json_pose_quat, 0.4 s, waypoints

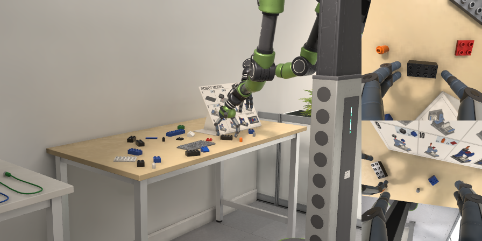R 524 -144 934, 0 0 -100, 34 -94 0, 126, tips 0 -75 146, 12 74 147, -12 74 147. L 503 26 812, 0 0 -100, 86 51 0, 81, tips 0 49 145, 12 -49 147, -12 -49 147. Base. Camera -1123 1818 1310, 73 -66 -17, -67 -74 0
{"right": {"position": [0.524, -0.144, 0.934], "rotation": [0.001, -0.985, -0.175, -0.002], "gripper": 0.126, "thumb": [0.000, -0.075, 0.146], "index": [0.012, 0.074, 0.147], "middle": [-0.012, 0.074, 0.147]}, "left": {"position": [0.503, 0.026, 0.812], "rotation": [0.002, -0.493, -0.870, 0.000], "gripper": 0.081, "thumb": [0.000, 0.049, 0.145], "index": [0.012, -0.049, 0.147], "middle": [-0.012, -0.049, 0.147]}, "base": [0.000, 0.000, 0.000]}

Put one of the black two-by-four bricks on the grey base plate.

{"left": {"position": [0.504, 0.026, 0.804], "rotation": [0.001, -0.493, -0.870, 0.000], "gripper": 0.067, "thumb": [0.000, 0.041, 0.145], "index": [0.012, -0.042, 0.147], "middle": [-0.012, -0.042, 0.147]}}
